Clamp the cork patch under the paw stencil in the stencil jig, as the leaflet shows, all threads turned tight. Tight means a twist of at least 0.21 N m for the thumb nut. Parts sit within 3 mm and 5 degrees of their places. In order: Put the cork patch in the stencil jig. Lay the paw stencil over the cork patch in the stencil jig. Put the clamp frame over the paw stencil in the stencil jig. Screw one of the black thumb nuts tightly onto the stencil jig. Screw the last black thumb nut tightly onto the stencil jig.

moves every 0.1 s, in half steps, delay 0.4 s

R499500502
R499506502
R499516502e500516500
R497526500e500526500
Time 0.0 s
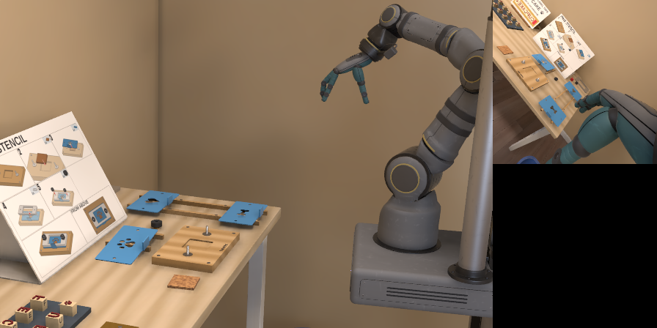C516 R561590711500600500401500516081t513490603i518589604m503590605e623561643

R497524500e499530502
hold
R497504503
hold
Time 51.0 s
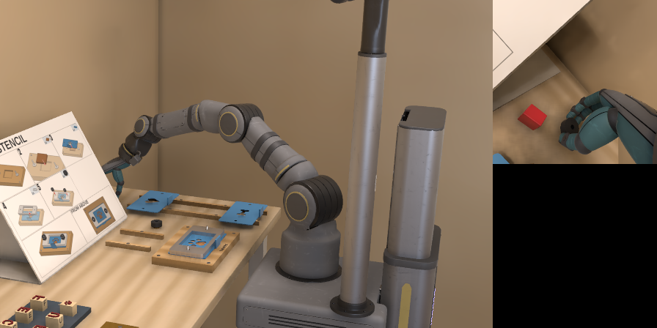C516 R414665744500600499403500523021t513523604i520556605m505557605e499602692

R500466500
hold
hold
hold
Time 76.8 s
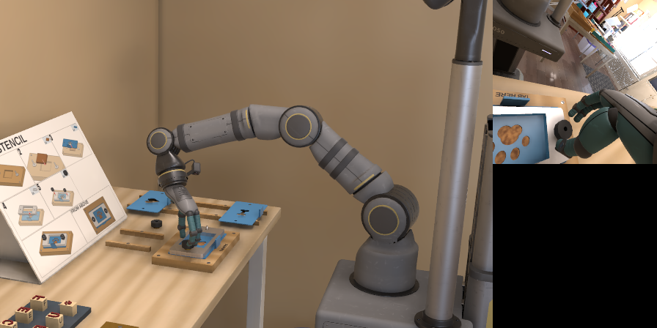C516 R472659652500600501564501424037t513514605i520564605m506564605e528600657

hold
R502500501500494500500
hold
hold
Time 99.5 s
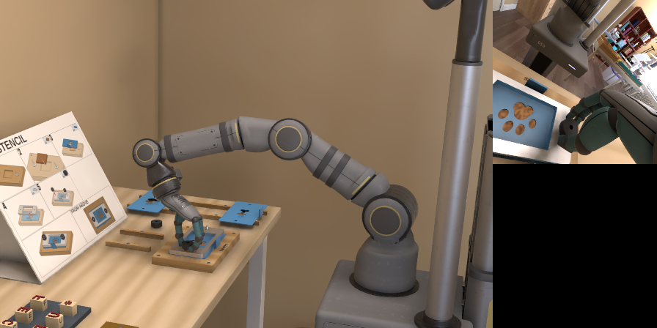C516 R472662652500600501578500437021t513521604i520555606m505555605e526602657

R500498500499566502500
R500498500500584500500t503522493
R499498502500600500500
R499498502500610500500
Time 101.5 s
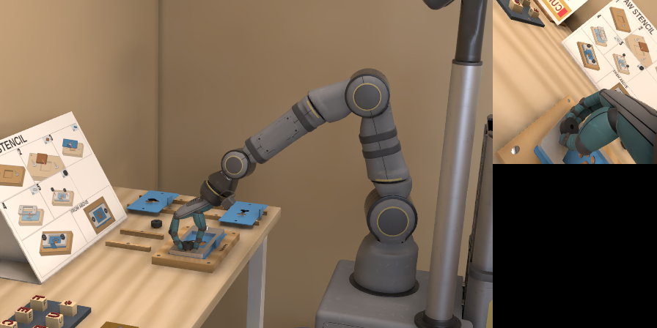C516 R472663652500600499401500516020t512523604i520555605m505555605e563572641

R502498504504576498500t509526490i497483495m499485494e473514458
R502498504504574498500
R502498504504572498500
R502498504503570500500t511527490i497484494
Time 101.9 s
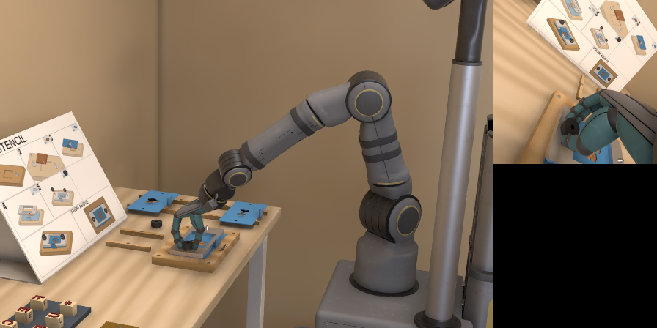C516 R472663652500600498420501560019t508523604i520555605m506556605e561573631

R502498501501568498500
R500498500501566498500
R500498500501564498500t513527489i497483493m500487494
R500498500501562498500
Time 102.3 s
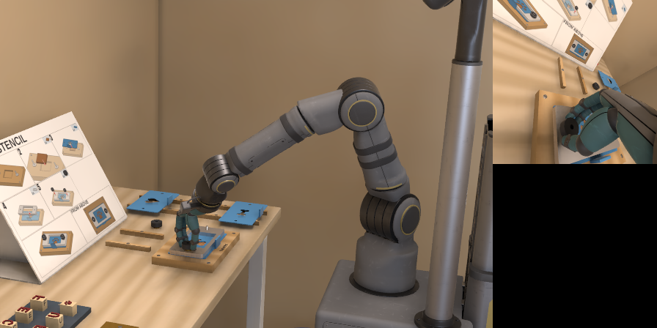C516 R472663652499600499455501589019t508523604i520554606m505554605e555577624

R502498501501558498500
R504498501498552499500
R504498501500546500500t514527489
R504498501500540500500
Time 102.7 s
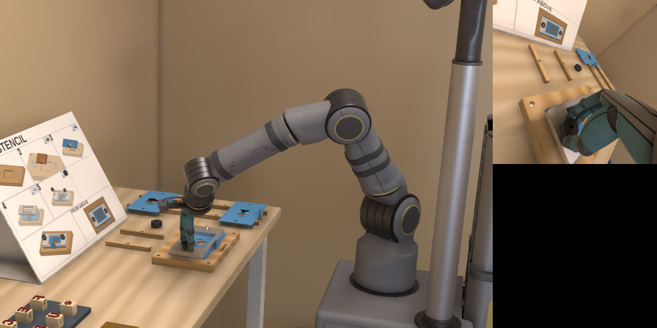C516 R472662652499600500488500599019t508523604i520554606m505555605e550580620

R503498500501530498500
hold
R500500500498508499500
Rt514528489i498483494
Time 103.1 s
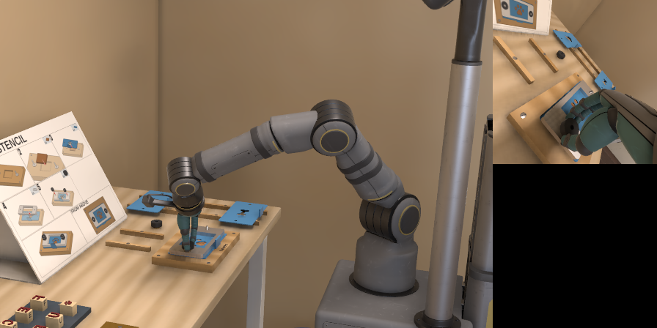C516 R472662652499600500523500597019t509523604i520554606m506555605e542587617

hold
R499498502500500500500
R499498502500504500500
R497498503500514500500t514528488i496482493
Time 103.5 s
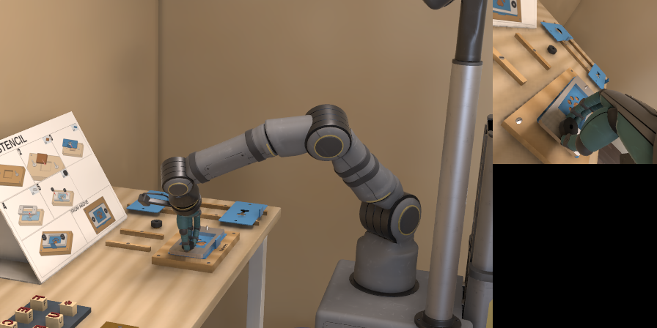C516 R473663652499600500530501595019t510523604i520554606m506555605e540588616

R497498503500528500500
R497498503500542500500
R496498502500546500500
R496500502500540500500
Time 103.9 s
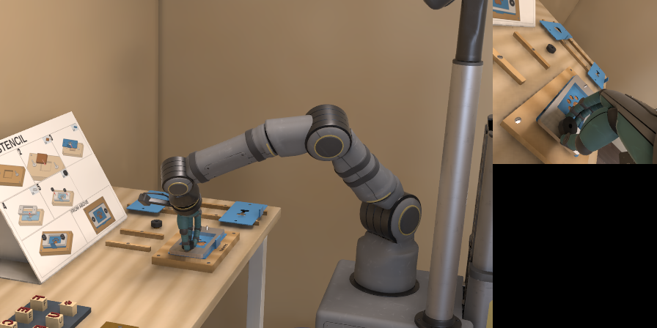C516 R473662652499600500533500595019t511523604i521555606m506554605e540588616

R495498503500528500500t516528488
R493498505
Rm499491496
hold
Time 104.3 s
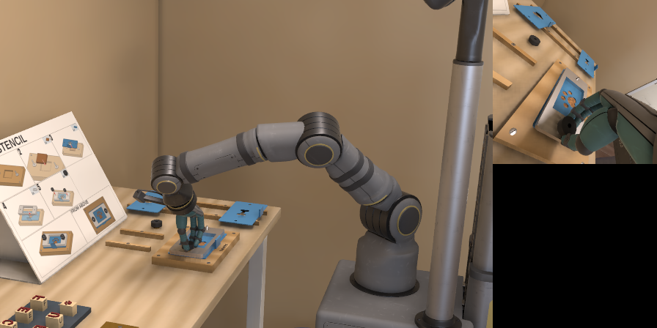C516 R473663652500600500555500583017t509524604i518555606m506552604e535593617

R492498506500502503500
hold
Ri499480493m499493497
Rt511517494i499488496m500496498
Rt502503500i499498500m500499500
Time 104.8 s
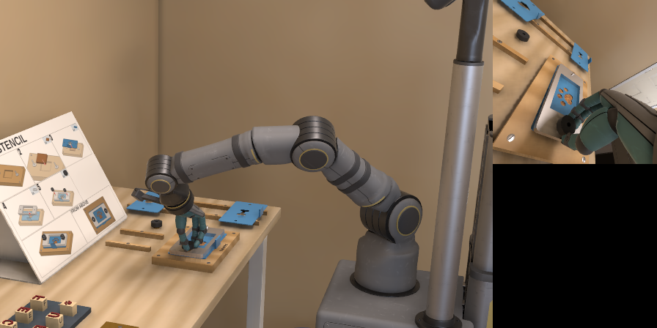C516 R473662651500600500560500580016t510524604i518555606m505550603e534594617

R491498508500500500500t500499500i498501500m501501500
Rt501498500i499501500m500501500
Rt502498500i499502500m500502500
R495500506t502497500i499502500m500502500
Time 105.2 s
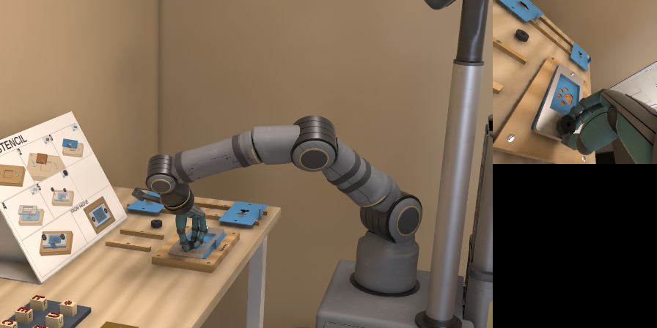C516 R473662651499600500561501579016t509525604i520556606m505550603e534594617

Rt503493500i500506499m501508500
Rt504492500i501507499m501512500
Rt503494500i501505499m501513500
Rt502498501i501502500m500506501
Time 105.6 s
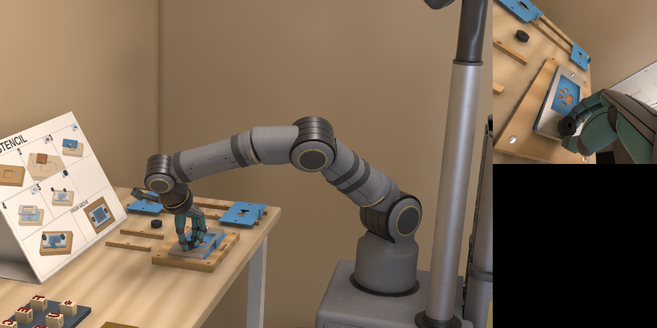C516 R473662652500600500561500579022t508522604i518559606m505553604e533594617

R500492503m500501501
R500478503i501499500m500498501
R502470501
R502478501
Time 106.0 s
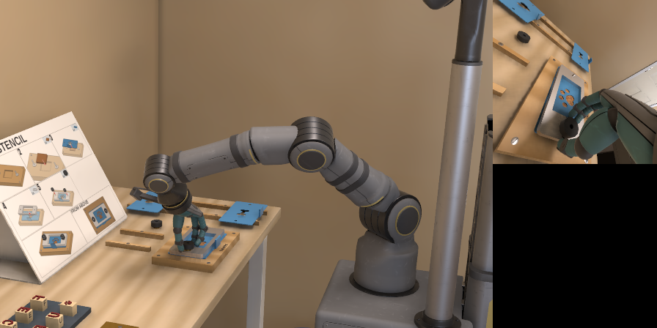C516 R472662652499600500561500579038t512514604i519565605m506565604e533594617

hold
R499498502
hold
hold
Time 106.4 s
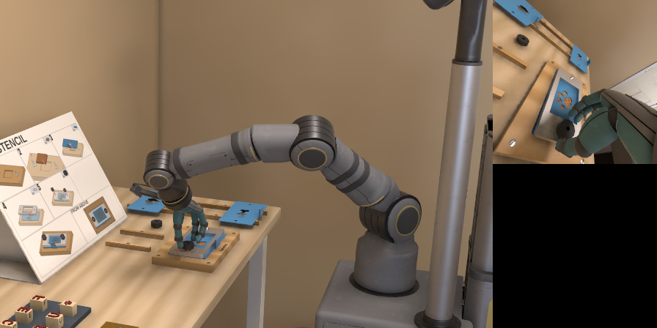C516 R472659652499600500561501579037t512515605i520564605m505564605e534593618

R502472501t500499500i500501500m500501500
R499448507500494500500
R488446529500468500500
R476468556500436500500
R464488578500408500500
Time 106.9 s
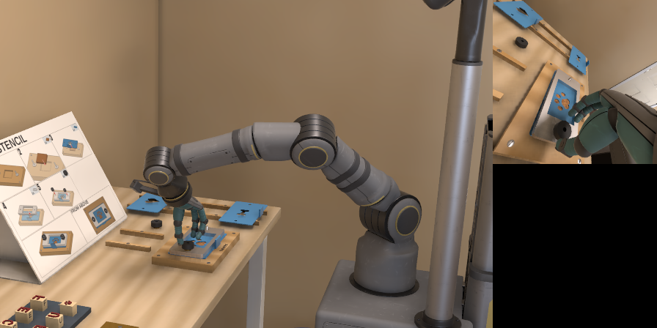C516 R472658652499600500561500579037t512515605i520564605m505564605e534593618

R460496589500394500500
R459500594500388500500
R459500594500386500500
R459500594500384503500
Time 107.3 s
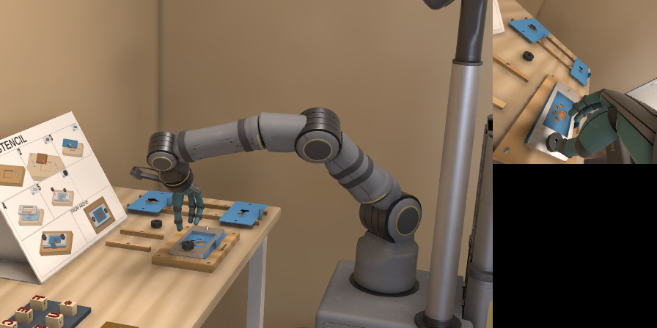C516 R470650658499600500540501592038t512514605i520565605m505565605e539587621

R459500594499384502500
R459500594499388502500
R460498592500394503500
R461498588500398503500
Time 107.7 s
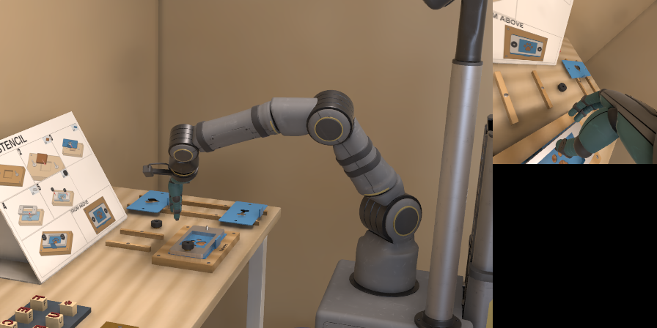C516 R462650675501600499471501596039t512514605i520565605m505565605e545581631

R462498584499402504500
R468512570499418504500
R476532556499436504500
R485544532497462503500
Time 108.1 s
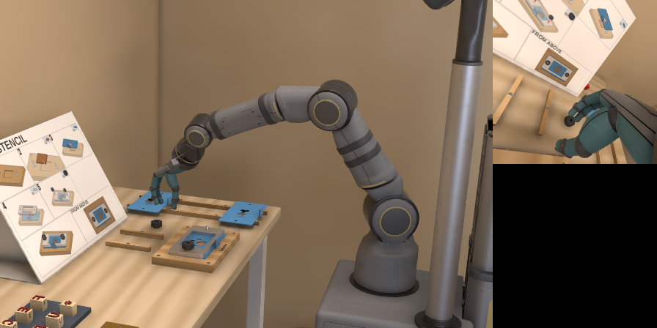C516 R455651691502600499417502555039t512514605i520565605m505565605e545581649

R494544516499482502500
R499530504499494502500
hold
R499504502
